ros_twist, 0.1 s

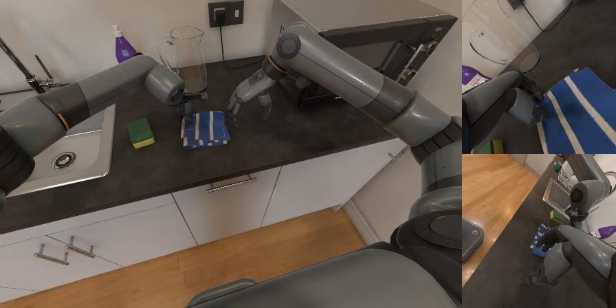R 533 -197 104, -1 -9 -100, 17 98 -9, 62, tips 17 8 124, 27 86 125, 6 86 125, -16 86 121. L 685 -22 18, -1 0 -100, -98 17 1, 20, tips 17 -29 124, 25 -65 125, 6 -64 124, -14 -66 121. Camera 121 -20 515, 58 -16 -80, -27 -96 0

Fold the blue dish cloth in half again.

right_twist: {linear: {x: 0.000, y: 0.000, z: 0.000}, angular: {x: 0.00, y: 0.00, z: 0.00}}
right_gripper: {position: 0.062}
right_thumb: {thumb_x: 0.000, thumb_y: 0.000, thumb_z: 0.000}
right_index: {index_x: 0.000, index_y: 0.000, index_z: 0.000}
right_middle: {middle_x: 0.000, middle_y: 0.000, middle_z: 0.000}
right_ring: {ring_x: 0.000, ring_y: 0.000, ring_z: 0.000}
left_twist: {linear: {x: 0.000, y: 0.000, z: 0.000}, angular: {x: 0.00, y: 0.00, z: 0.00}}
left_gripper: {position: 0.020}
left_thumb: {thumb_x: 0.000, thumb_y: 0.000, thumb_z: 0.000}
left_index: {index_x: 0.000, index_y: 0.000, index_z: 0.000}
left_middle: {middle_x: 0.000, middle_y: 0.000, middle_z: 0.000}
left_ring: {ring_x: 0.000, ring_y: 0.000, ring_z: 0.000}
